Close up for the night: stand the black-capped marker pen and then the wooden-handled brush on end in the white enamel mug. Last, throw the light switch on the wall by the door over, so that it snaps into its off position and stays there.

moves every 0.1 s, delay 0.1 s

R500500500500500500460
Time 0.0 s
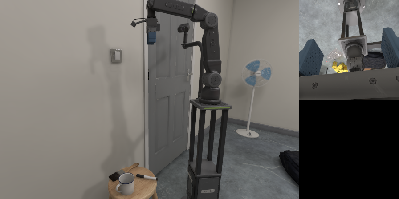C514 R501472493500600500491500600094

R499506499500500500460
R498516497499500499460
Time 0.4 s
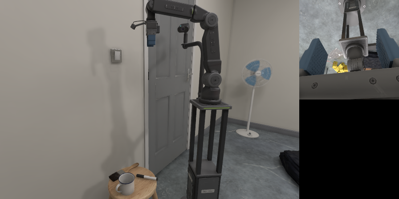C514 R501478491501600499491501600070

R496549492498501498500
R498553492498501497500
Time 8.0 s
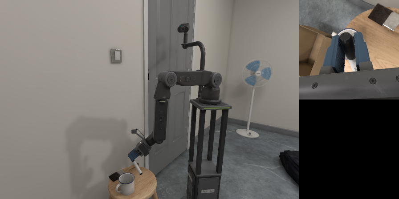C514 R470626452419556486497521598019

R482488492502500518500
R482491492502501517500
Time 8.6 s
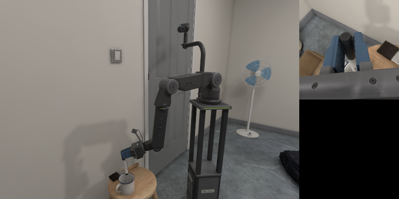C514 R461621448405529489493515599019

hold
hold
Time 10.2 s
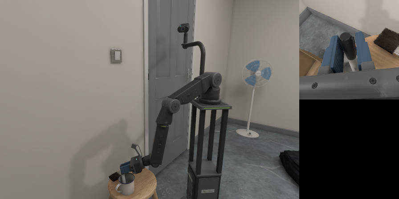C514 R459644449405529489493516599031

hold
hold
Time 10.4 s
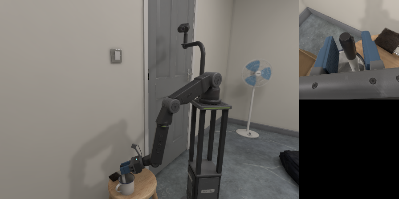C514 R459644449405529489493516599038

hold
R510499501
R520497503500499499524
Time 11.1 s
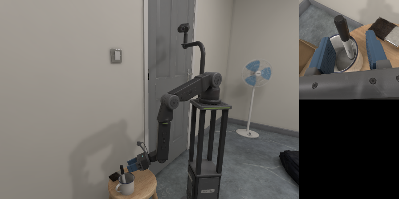C514 R470643455410538482486514598059

R507509524504487486500
R507509524505487486500
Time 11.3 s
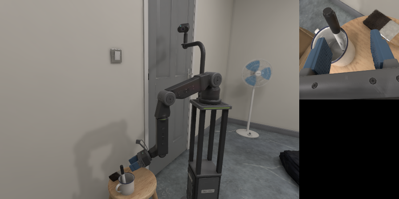C514 R472645460416548475478513597062

R507508525505488486500
R507509525506488486500
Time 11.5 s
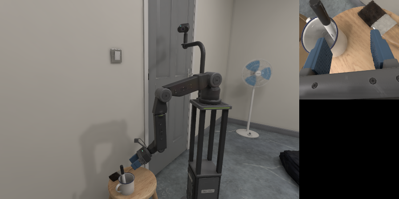C514 R473647465424558469471512595062

R506508525507488486500
R507508526507488486500
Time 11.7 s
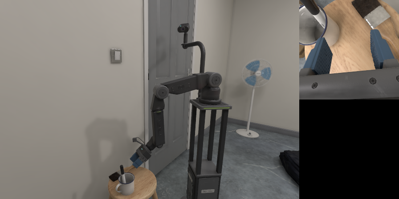C514 R475649472436569466462510592062

R507508526508488487500
R508508526509488487500
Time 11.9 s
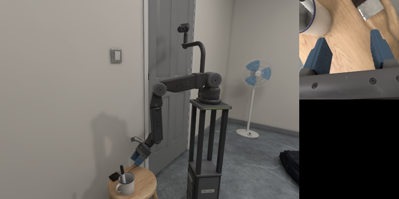C514 R476651478446577465454508588062

R507507526510488487500
R507507527510489488500
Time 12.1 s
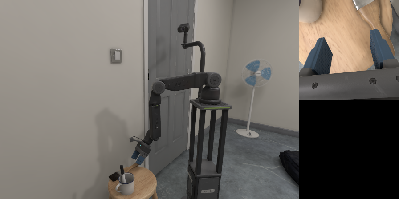C514 R477653482454582466449507586062

R507507527510489489500
R507508527511489489500
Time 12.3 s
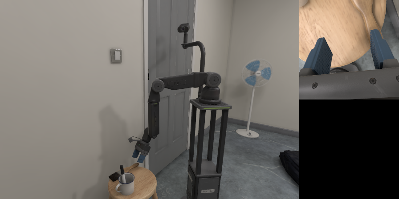C514 R479654488464588469442505582062

R506507527512489489500
R506506526511490490500
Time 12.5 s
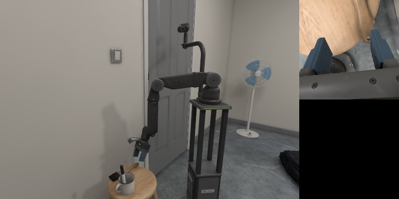C514 R480656494474593475436503577062

R505505521509492493500
R503504515507494496500
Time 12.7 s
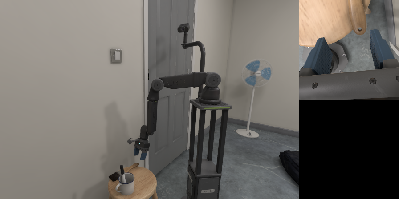C514 R481657499480596480431501573062

R502502508504497498500
hold
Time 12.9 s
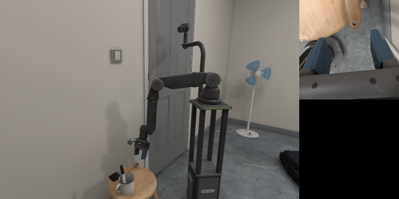C514 R482657501483597483429500571062

hold
hold
hold
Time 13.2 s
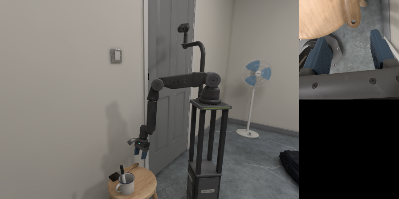C514 R482657501483597483429500571062

R493503496499500501500
R485508492498500502500
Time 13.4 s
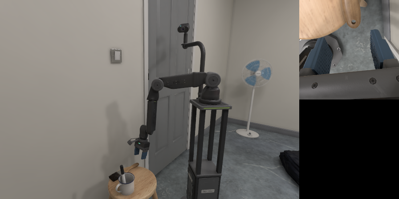C514 R481658500482597482429500571062

R479515487496500504500
R476519484496499505500
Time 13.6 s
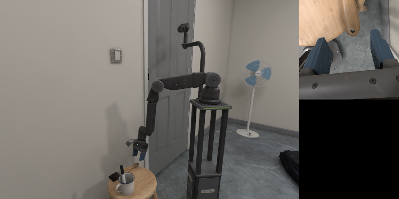C514 R476661498480596480429500571062

R480519486496499504500
R487517490
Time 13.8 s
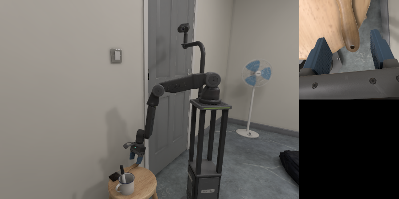C514 R472665494477595477429500570062

R493516494
R496515497499500501500
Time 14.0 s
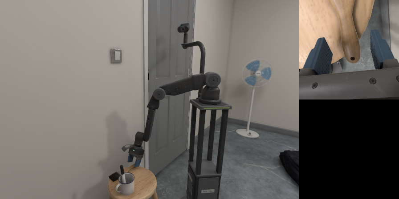C514 R470668493477594476429500570062

R498509499
R499503500
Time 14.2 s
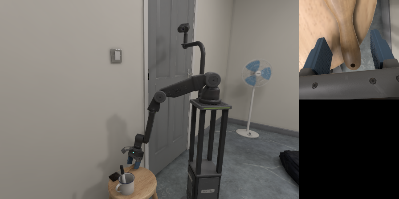C514 R470671492476594476429500570062

hold
R501501500500500500460
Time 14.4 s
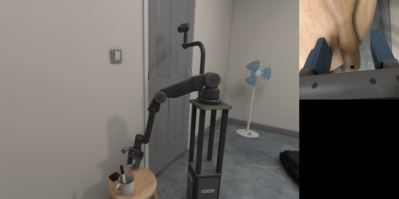C514 R470671492476594475429500570062

R501500500500500500460
R500500500500500500460
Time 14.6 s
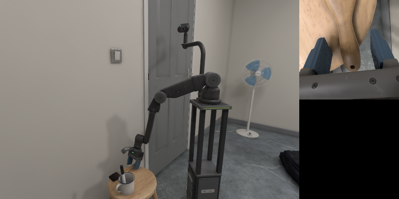C514 R470671492476594475429500570062

hold
R500500500500500500460
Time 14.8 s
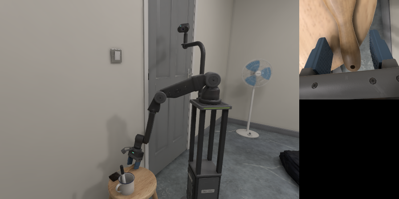C514 R470671492476594475429500570051

R501500500500500500460
R500500500500500500460
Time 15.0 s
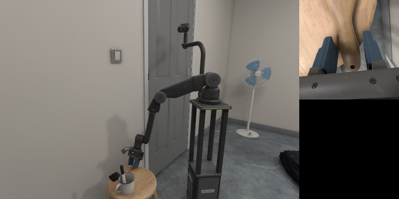C514 R470671492476594475429500570031

R500500500500500500467
hold
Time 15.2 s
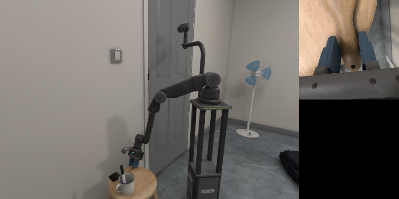C514 R470671492476594476429500570030

R500500500
hold
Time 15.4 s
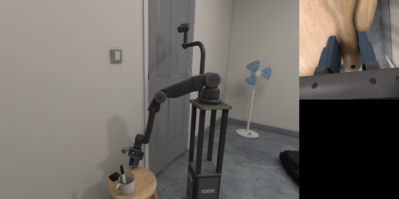C514 R470671492476594475429500570030

hold
R499491500501499500500
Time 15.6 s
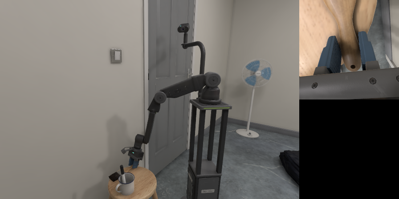C514 R470671492476594475429500570030

R497481499502498500500
R492471497505496501500
